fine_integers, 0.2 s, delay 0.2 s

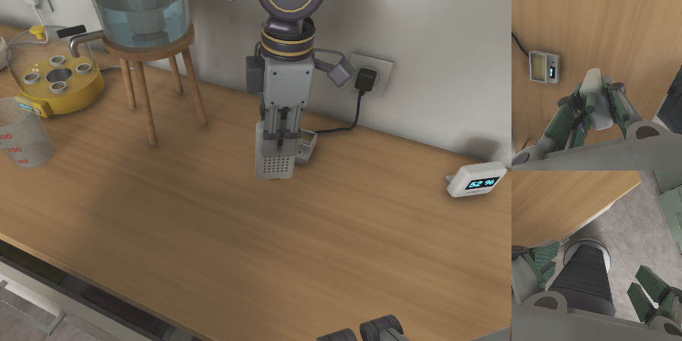R 430 9 259, 0 0 -100, 0 -100 0, 112. L 495 397 171, -1 -1 -100, -20 -98 1, 27. Camera 347 38 540, 20 62 -76, 96 -28 1
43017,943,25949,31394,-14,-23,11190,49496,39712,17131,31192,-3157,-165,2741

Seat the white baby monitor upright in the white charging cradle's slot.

43009,934,25944,31404,-12,-15,11194,55355,47476,16958,30410,-7593,10,1605
